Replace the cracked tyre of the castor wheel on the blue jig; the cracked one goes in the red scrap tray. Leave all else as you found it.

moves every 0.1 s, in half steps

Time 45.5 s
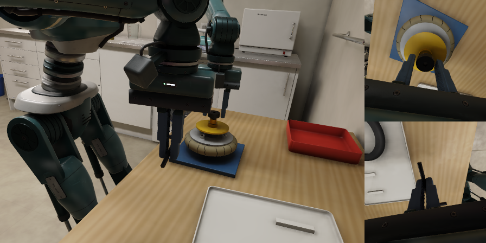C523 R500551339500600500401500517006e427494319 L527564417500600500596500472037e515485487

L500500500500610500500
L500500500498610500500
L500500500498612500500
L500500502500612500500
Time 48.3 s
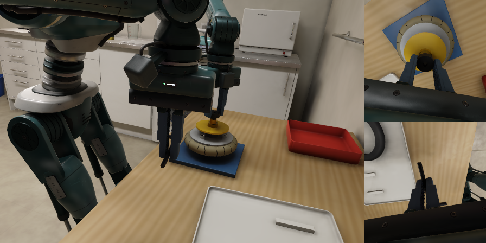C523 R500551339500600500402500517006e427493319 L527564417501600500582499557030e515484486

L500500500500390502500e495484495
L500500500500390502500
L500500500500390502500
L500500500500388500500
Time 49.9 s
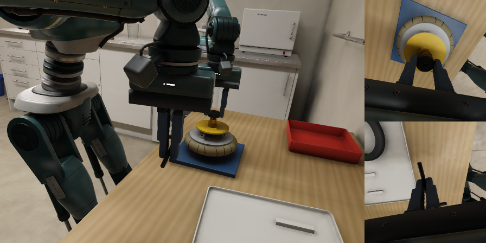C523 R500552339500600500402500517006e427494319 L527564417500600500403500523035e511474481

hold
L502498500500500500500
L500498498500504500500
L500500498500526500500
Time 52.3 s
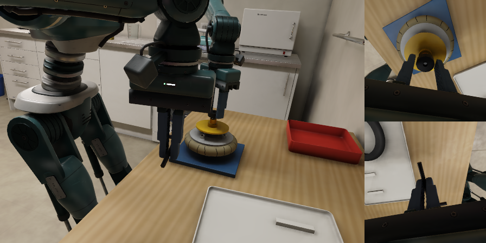C523 R500551339500600500402500517006e427493319 L527563417500600500543500410037e515488488

L500502500500612500500
L500500500500610498500
L500500500498606498500
L500500500500590500500
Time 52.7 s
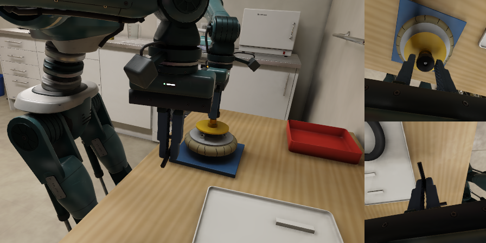C523 R500551339500600500402500517006e427493319 L527564417500600500473500404037e516490489

L500500500500568500463
L500500498500538500500
hold
hold
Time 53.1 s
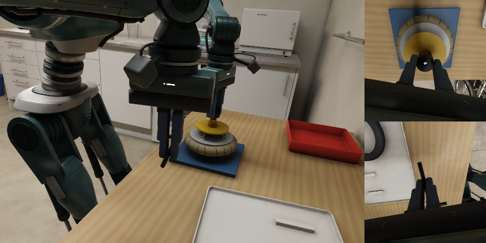C523 R500551339500600500402500517006e427493319 L527564417500600500444500417030e516491488

L500500500500494500500
L500500500500474500500e500492496
L500500500500448500500
L500500500500420500500
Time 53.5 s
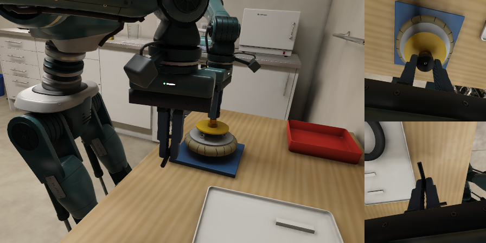C523 R500551339500600500402500517006e427493319 L527564417500600500469500405030e516489488

L500500500502400502500
L500500500502392502500
L500500500500390500500
L500500500500388500500e498484498
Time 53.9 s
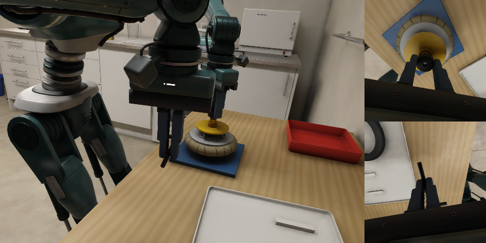C523 R500552339500600500402500517006e427493319 L527564417500600500538500408030e516489488

L500500500502388502500
L500500500502390502500
L500500500502388502500
L500500500502388502500
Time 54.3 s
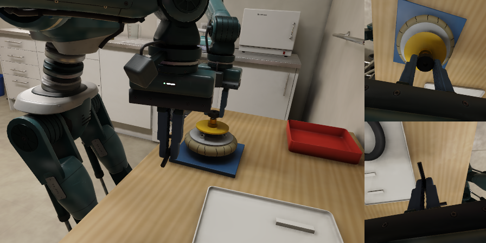C523 R500551339500600500402500517006e427494319 L527564417500600500597500477030e515486487

L500500500502390502500
L500500500502390502500
L500500500500388502500
L500500500500388502500
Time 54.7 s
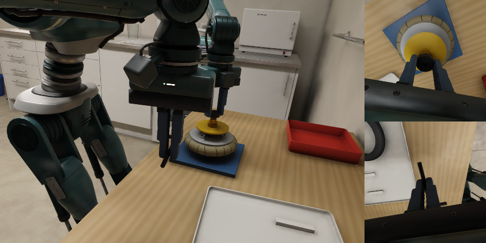C523 R500551339500600500402500517006e427494319 L527563417501600500582500557030e515484486

L500500500500388502500
L500500500500390502500
L500500500500390502500
L500500500500388502500
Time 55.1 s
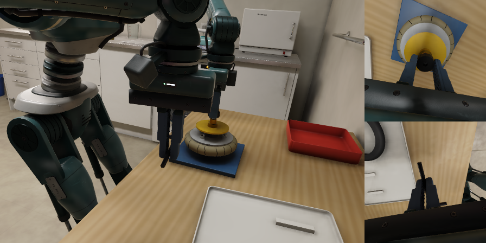C523 R500551339500600500402500517006e427494319 L527563417500600500512500599030e514481485

L500500500500390502500
L500500500500390502500e495482495
L500500500500390500500
L500500500500388500500
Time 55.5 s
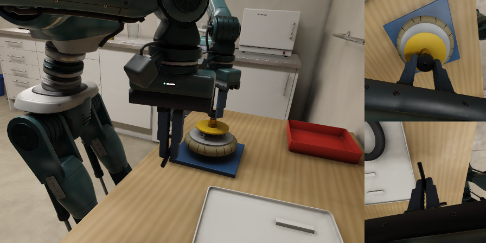C523 R500551339500600500402500517006e427493319 L527563417500600500434500576030e513478483

L500500500500392500500
L500500502500410500500
L500500502500432502500
L500500502502464502500
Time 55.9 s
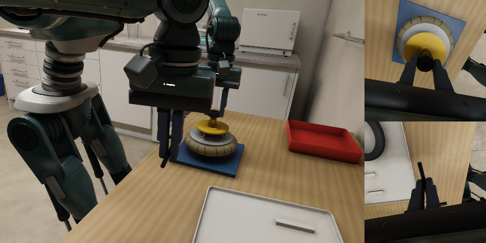C523 R500552339500600500402500517006e427493319 L527563417500600499404500528030e512475482

L500500500502488500500
hold
hold
L500500502500500500510
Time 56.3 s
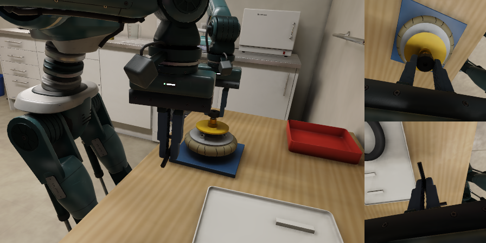C523 R500551339500600500401500517006e427493319 L527563417500600500403501523030e511474481

L500500502500500502508
hold
hold
L500500500500506500500
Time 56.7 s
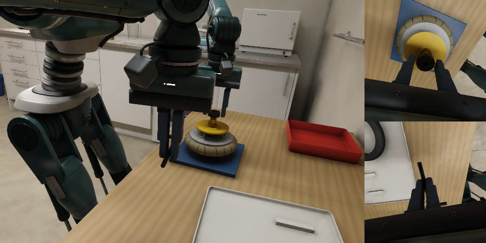C523 R500551339500600500402500517006e427493319 L527563417500600500403500523038e512474482

L500500500500526500500
L500500500500552500500
L500500498500580498500
L500500498498600498500
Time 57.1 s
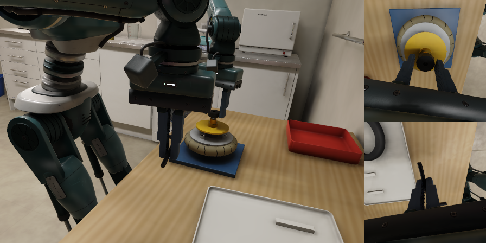C523 R500551339500600500402500517006e427493319 L527563417500600500424500565038e512476483

L498500500498608500500
L500502502500610500500
L500500500500612498500e503508506
L500500498500612498500
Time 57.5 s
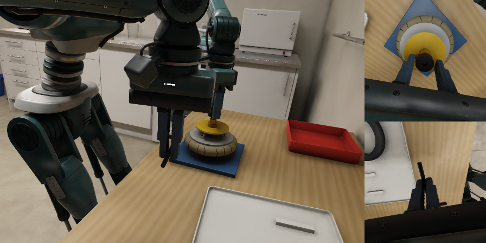C523 R500551339500600500402500517006e427493319 L527563417500600500497500600038e514480485

L500500498500610500500
L502500502500610500500
L500500500498612500500
L500500500498612500500
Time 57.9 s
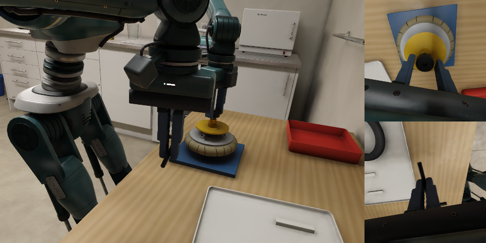C523 R500551339500600500402500517006e427493319 L527563417500600500573500569038e515483486

L500500500498610500500
L500500500500610498500
L500500500500612498500
L500500500500612500500e500504502
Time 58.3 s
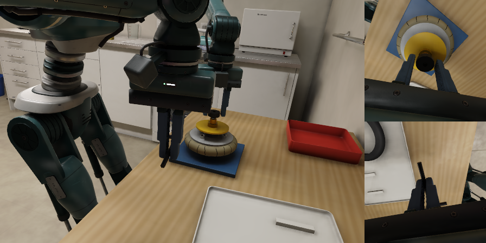C523 R500551339500600500402500517006e427493319 L527563417500600500600500502038e515486487

L500500500498610500500
L500500500498610500500
L500500500500612500500
L500500500500612498500
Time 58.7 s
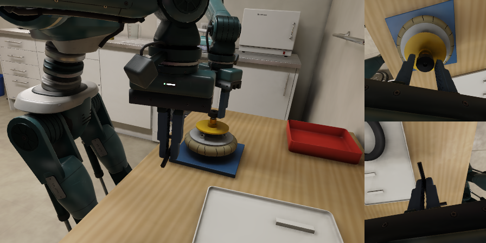C523 R500551339500600500402500517006e427494319 L527563417500600500561500420038e515487488

L500500500498610498500
L500500500500610500500
L500500500500612500500
L500500500500608500500
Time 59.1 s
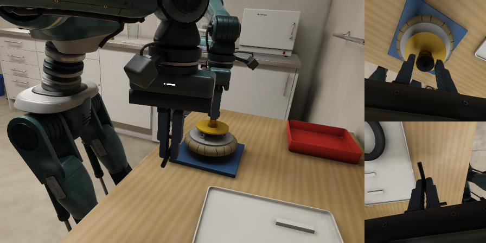C523 R500551339500600500402500517006e427494319 L527563417500600500481500402038e516490488

L500500500500590500500e500500498
L500500500500566500462
L498502500500536500500
L500502500
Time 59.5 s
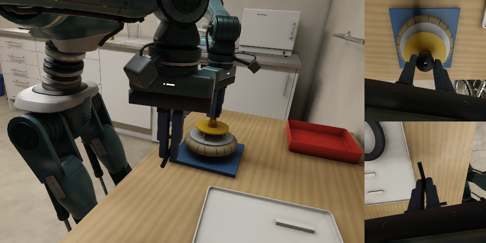C523 R500552339500600500402500517006e427493319 L527563417500600500444500417031e516490488

L500500500500502500500
L500500500500496500500
L500500500500474500500
L500500500500448500500
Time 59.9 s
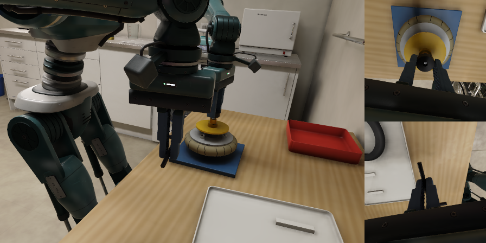C523 R500552339500600500402500517006e427493319 L527563417500600500455500411031e516490488

L500500500500420500500
L500500500500398500500
L500500500500390500500
L500500500500390502500e498486498
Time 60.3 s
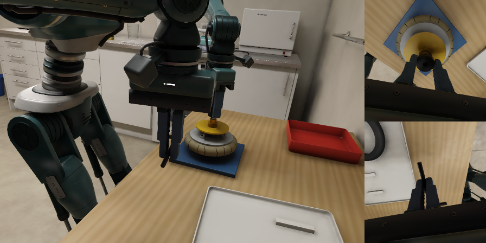C523 R500551339500600500402500517006e427493319 L527563417500600500528500404031e516489488

L500500500500390502500
L500500500502388502500
L500500500502388502500
L500500500502388502500
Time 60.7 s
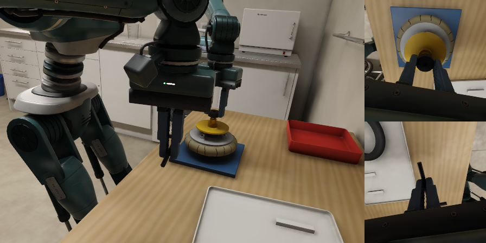C523 R500551339500600500402500517006e427494319 L527563417501600500590499457031e515486487

L500500500502390502500
L500500500500390502500
L500500500500388502500
L500500500500388504500
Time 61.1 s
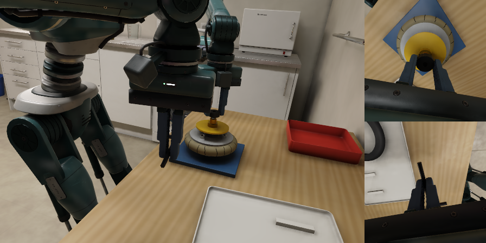C523 R500551339500600500402500517006e427494319 L527563417501600500592499538031e515484487

L500500500500388504500
L500500500500390502500
L500500500500390502500
L500500500500388502500
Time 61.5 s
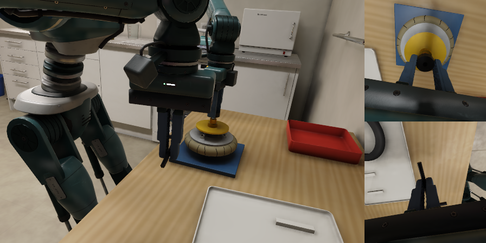C523 R500551339500600500402500517006e427494319 L527563417500600500534500594031e514482485

L500500500500388500500
L500500500500390500500
L500500502500390502500e495478491
L500500502500388502500
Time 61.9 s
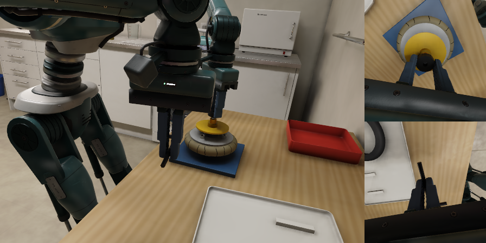C523 R500551339500600500402500517006e427494319 L527563417500600500452500588031e513478484

L500502502500388500500
L500502502502392500500
L500502502502412502500
L500500502500434502500
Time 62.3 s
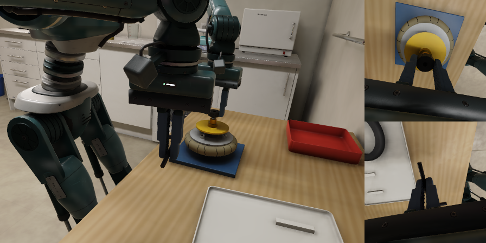C523 R500552339500600500402500517006e427493319 L527563417500600500406500534031e512475482

L500498500500462500500
L500496500
hold
hold
hold
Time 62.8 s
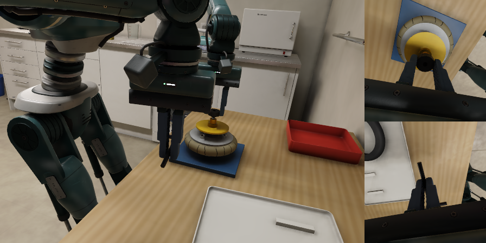C523 R500551339500600500401500517006e427493319 L527562417500600500403500524031e511473482

L501482506500506500500
L498466516500516500500
L493472541502542500500
L488488562500572500500
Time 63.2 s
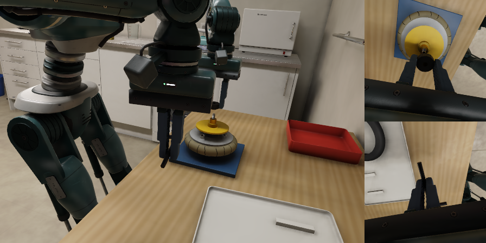C523 R500551339500600500402500517006e427493319 L527558421501600500408501539031e512470487

L485498572500586502500
L485500576500590500500
L484500579500592500500
L484500579500592500500
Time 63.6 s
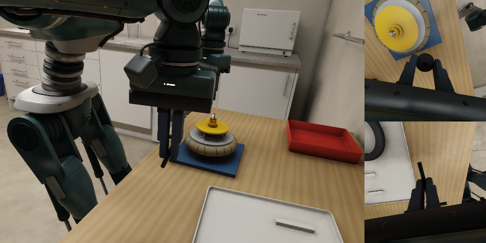C523 R500552339500600500402500517006e427493319 L523557438500600500453500588031e515468504

L485500576500592500500
L487504572500592500500
L488512564502592500500
L489526556502586500500
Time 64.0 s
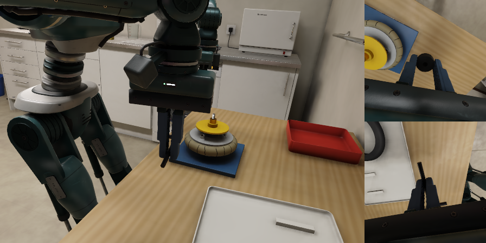C523 R500551339500600500402500517006e427493319 L520559453500600500520500598031e514469520

L490558548500560500500e502526532
L491588539500528500500
L495608523500510500500e514566498
L499612506e515586492
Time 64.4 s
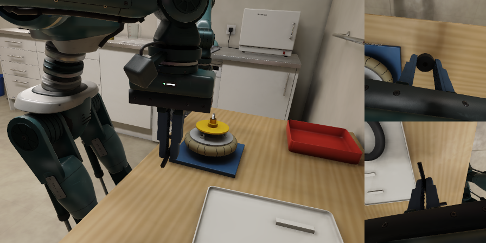C523 R500551339500600500402500517006e427493319 L518573461500600501547500588031e516479523

L500592500e509578493
L500566500e504558498
Re500502500 L500542498e500544502
L502522498e499530504
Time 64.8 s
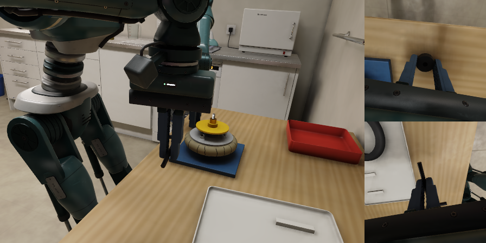C523 R500551339500600500401500517006e427494319 L518592462500600500548500588031e517493522

L500510500
hold
hold
L500502502500500500513
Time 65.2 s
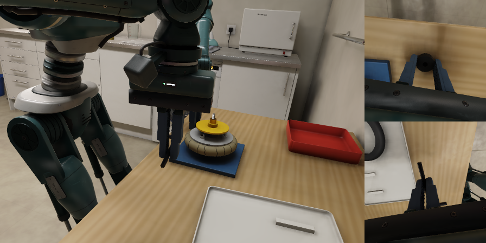C523 R500551339500600500402500517006e427493319 L518593462500600500548500588031e517495523

hold
hold
hold
L500486498
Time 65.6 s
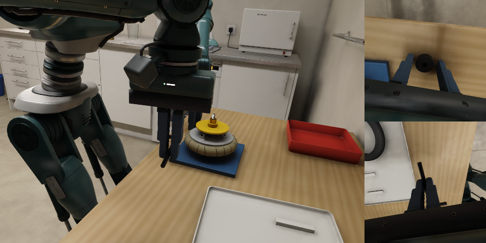C523 R500552339500600500402500517006e427493319 L518593462500600500548500588044e517495523

L500466500
L500438500
L500410500
L501394494
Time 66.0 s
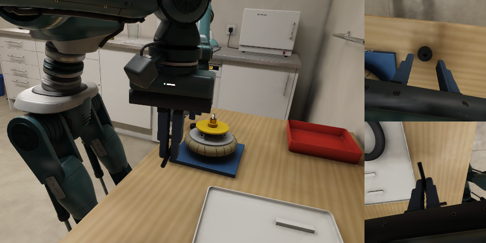C523 R500551339500600500402500517006e427493319 L518580462500600500547500588044e516488526

L504390481e493436505
L506408467500518502500e496448484
L510436448500548500500
L514464434500570500500
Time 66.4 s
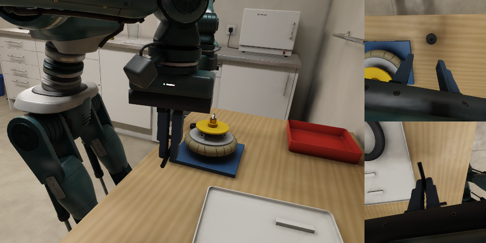C523 R500552339500600500402500517006e427494319 L520560454500600500562500579044e516477524

L514482422500580500500
L517494413500586500500
L519500407498588500500
L519504407498586500500
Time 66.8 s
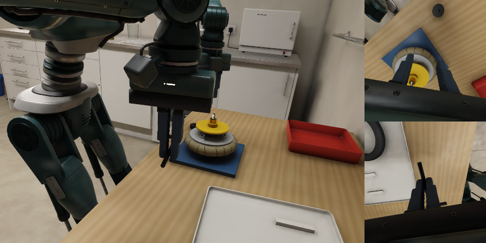C523 R500551339500600500402500517006e427493319 L523558436500600500596500527044e518481507

L519504407498584498500
L516502419498574498500
L511502440500556498500
L507502463500536498500
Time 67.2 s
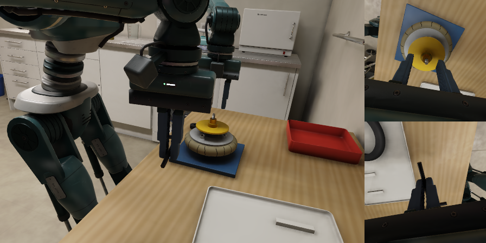C523 R500552339500600500401500517006e427493319 L527558419500600500596500473044e516486490

L504502485
hold
hold
L500512500
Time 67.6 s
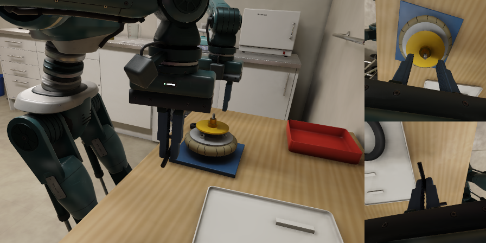C523 R500551339500600500401500517006e427493319 L527559417500600500594500467044e516486488

L500528500
L500540500
L500542500e499518492
L500538500e499516494
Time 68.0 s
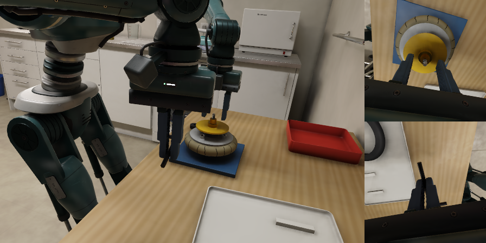C523 R500551339500600500402500517006e427493319 L527566417500600500595500467044e515490487

L500532500e499514494
L502518500
hold
L500500500
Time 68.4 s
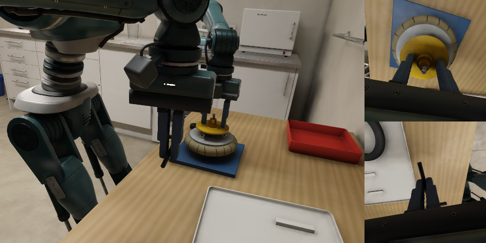C523 R500552339500600500402500517006e427493319 L528571417500600500595500467044e515492487

L498500500498500500496
hold
L500500500500500500496
hold
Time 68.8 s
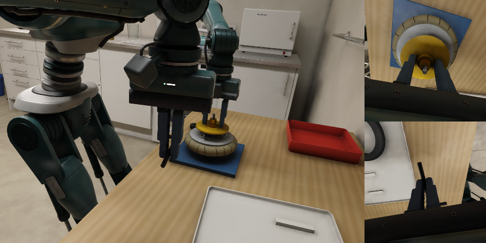C523 R500551339500600500402500517006e427493319 L527571417500600499595500467036e515492487

L500500500500500500496
hold
L500500500500500500496
hold
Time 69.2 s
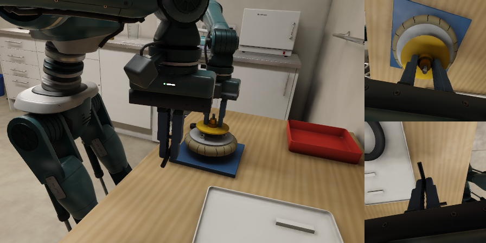C523 R500551339500600500402500517006e427493319 L527571417500600500595500467028e515492487

L500500500500500500496
hold
L500500500500500500496
L500500500500500500505
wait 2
L500478500
L500454500
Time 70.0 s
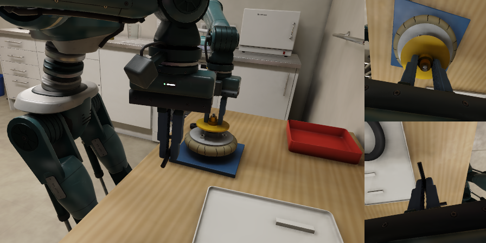C523 R500552339500600500402500517006e427493319 L527567417500600500594500467027e515491487

L502438504500502500500
L508438513500508500500
L524460547502534500500
L538484582500560500500
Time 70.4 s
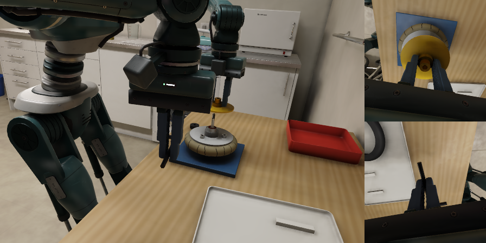C523 R500552339500600500402500517006e427493319 L531557424500600500587500451027e517485493

L547498603500574500500
L548502609500580500500
L547512603500584500500
L544528593500582500500
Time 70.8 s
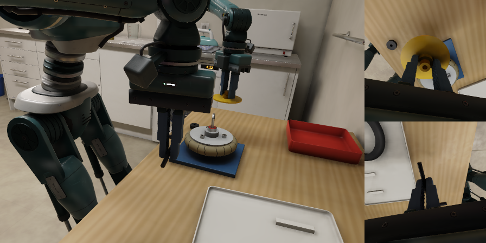C523 R500551339500600500402500517006e427493319 L541559447500600499543499410027e518486514

L531562571502554500500
L520594544502524498500e500538518
L510610519
L503610506500502500500
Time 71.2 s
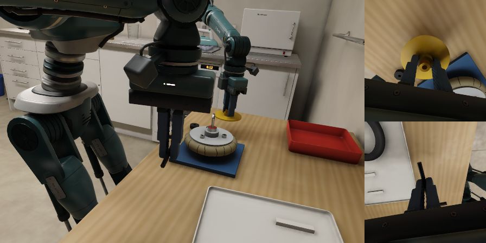C523 R500552339500600500402500517006e427493319 L545579455500600500526500404027e518494519

L500588500
L500564500
L500538498
L500522500
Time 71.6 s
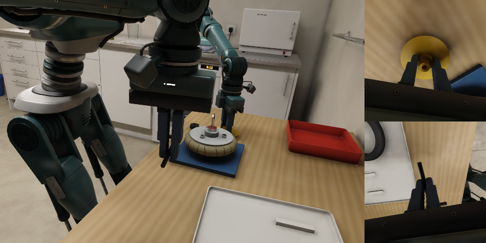C523 R500551339500600500402500517006e427493319 L545592455500600500526500403027e517503516

L500510500
hold
hold
R505498524506500499500 L500500500500500500517
R512498551514500498500 L500496500
